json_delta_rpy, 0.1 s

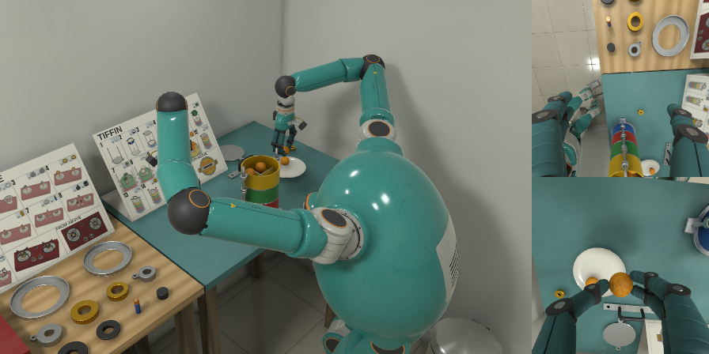R 389 -329 992, 0 -2 -100, 20 98 -2, 27, tips 0 -23 145, 12 21 147, -12 21 147. L 464 203 1149, 1 0 -100, 90 -43 1, 126, tips 0 75 146, 12 -74 147, -12 -74 147. Base. Camera -191 1120 1945, 34 -75 -57, -91 -41 0

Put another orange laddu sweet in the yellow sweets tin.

{"right": {"position": {"x": 3.0, "y": 18.6, "z": 18.1}, "rotation": {"roll": 0.1, "pitch": 0.0, "yaw": -4.6}, "grip": 0.10}}
